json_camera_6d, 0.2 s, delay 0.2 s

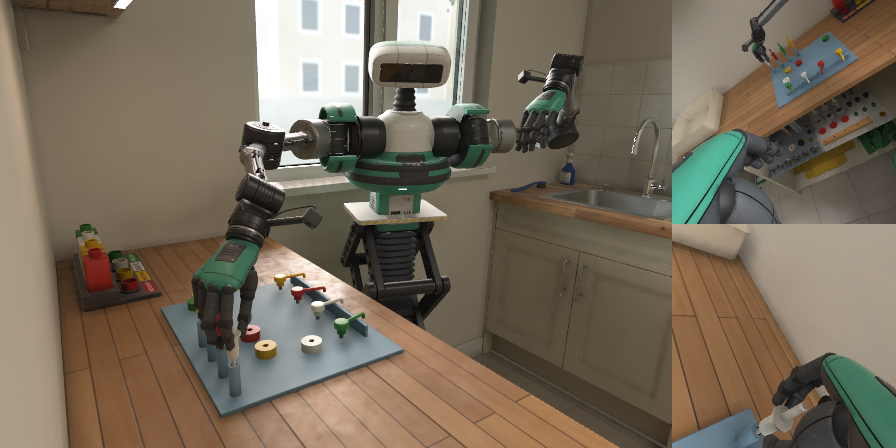R -152 162 668, -4 98 17, -34 15 -93, 29, tips 15 25 125, 24 68 126, 6 69 125, -10 40 66, -21 39 59. L 491 -197 1131, -1 97 26, 75 -17 64, 96, tips 15 12 123, 21 -106 124, 4 -106 125, -13 -107 122, -28 -104 102. Base. Camera 438, 0 -97 -26
{"right": {"position": [-0.152, 0.162, 0.668], "rotation": [0.939, 0.094, -0.330, -0.341, 0.148, -0.928], "gripper": 0.029, "thumb": [0.015, 0.025, 0.125], "index": [0.024, 0.068, 0.126], "middle": [0.006, 0.069, 0.125], "ring": [-0.010, 0.040, 0.066], "little": [-0.021, 0.039, 0.059]}, "left": {"position": [0.491, -0.197, 1.131], "rotation": [-0.658, -0.199, 0.726, 0.753, -0.167, 0.636], "gripper": 0.096, "thumb": [0.015, 0.012, 0.123], "index": [0.021, -0.106, 0.124], "middle": [0.004, -0.106, 0.125], "ring": [-0.013, -0.107, 0.122], "little": [-0.028, -0.104, 0.102]}, "base": [0.000, 0.000, 0.000]}

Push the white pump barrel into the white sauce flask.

{"right": {"position": [-0.152, 0.160, 0.667], "rotation": [0.940, 0.093, -0.329, -0.340, 0.149, -0.929], "gripper": 0.000, "thumb": [0.015, 0.033, 0.125], "index": [0.024, 0.057, 0.126], "middle": [0.006, 0.059, 0.125], "ring": [-0.010, 0.040, 0.066], "little": [-0.022, 0.039, 0.059]}, "left": {"position": [0.491, -0.197, 1.131], "rotation": [-0.658, -0.199, 0.726, 0.753, -0.167, 0.636], "gripper": 0.096, "thumb": [0.015, 0.012, 0.123], "index": [0.021, -0.106, 0.124], "middle": [0.004, -0.106, 0.125], "ring": [-0.013, -0.107, 0.122], "little": [-0.028, -0.104, 0.102]}, "base": [0.000, 0.000, 0.000]}
